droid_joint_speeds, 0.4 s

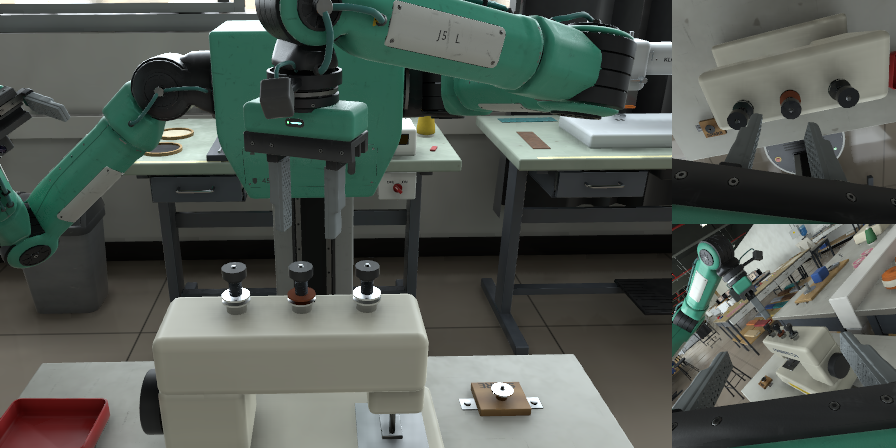R joints 3 45 36 130 -71 66 0, 456 -345 379, 61 79 -7, 71 -58 -41, 110. L joints 102 14 -81 80 99 -103 -135, 612 2 333, 0 0 -100, -40 -92 0, 44. Torso joints 573. Base. Camera 1195 15 576, -92 2 -39, 3 100 0

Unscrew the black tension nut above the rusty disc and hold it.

[0.00, 0.00, 0.00, 0.00, 0.00, 0.00, 0.00, 0.00, -0.07, 0.00, -0.02, 0.05, -0.05, 0.05, 0.03, 0.66, 0.000, 0.000, 0.000, 0.000]
